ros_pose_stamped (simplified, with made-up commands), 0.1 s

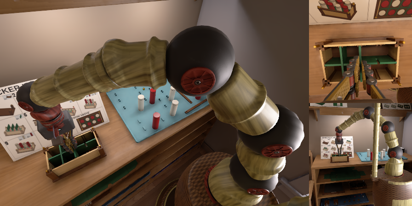R 449 504 893, 0 0 -100, 5 -100 0, 4. Base. Camera 58 383 1458, 58 -38 -72, -49 -87 7
pose: {position: {x: 0.4492, y: 0.5040, z: 0.8931}, orientation: {x: -1.000, y: -0.027, z: -0.002, w: 0.002}}
gripper: {position: 0.0038}
base: {forward: 0.0000, left: 0.0000, turn_left: 0.000}

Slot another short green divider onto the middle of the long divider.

pose: {position: {x: 0.4494, y: 0.5042, z: 0.8928}, orientation: {x: -1.000, y: -0.027, z: -0.002, w: 0.002}}
gripper: {position: 0.0188}
